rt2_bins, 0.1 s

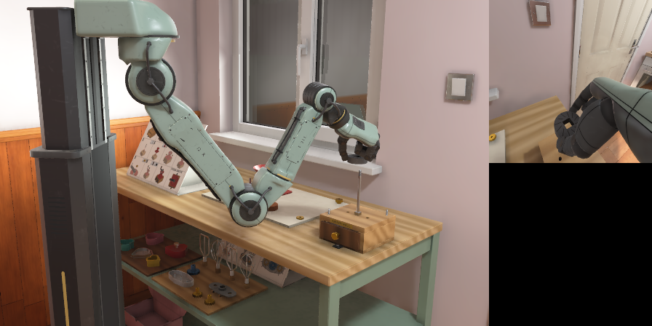R 616 260 258, 0 53 -85, 100 -1 0, 33, tips 19 20 148, 19 90 150, 8 54 76, -14 52 67. Base. Camera 440 -1189 573, -11 97 -23, 99 11 0

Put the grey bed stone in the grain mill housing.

0 129 127 123 129 127 127 215 128 128 128 128 128 128 128 128 128 128 128 128 128 128 128
